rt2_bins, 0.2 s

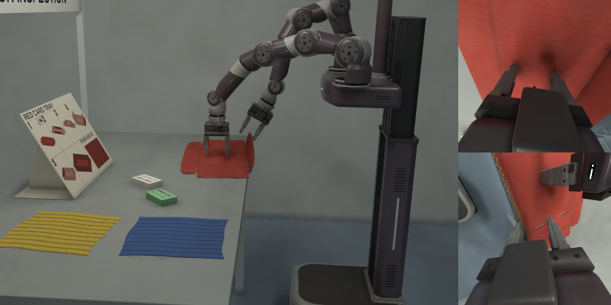R 428 -72 78, 48 2 -87, 87 4 49, 50. L 546 8 15, 0 0 -100, -100 -6 0, 70. Base. Camera 266 2083 580, 11 -96 -26, -99 -11 1

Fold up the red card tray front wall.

0 141 129 128 129 120 128 119 128 128 128 128 128 128 64 128 128 128
